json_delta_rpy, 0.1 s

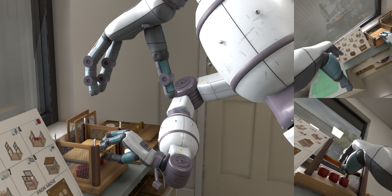R 711 137 100, 95 -3 -32, 31 -2 95, 3, tips 21 45 153, 34 68 155, 9 68 154. L 459 546 410, 0 1 -100, -100 2 0, 119, tips 21 14 152, 30 -130 154, 6 -130 154. Base. Camera 230 1171 543, 30 -93 -23, -95 -31 0

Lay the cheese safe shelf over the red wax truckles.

{"right": {"position": {"x": 0.3, "y": -0.5, "z": -0.1}, "grip": 0.00}}
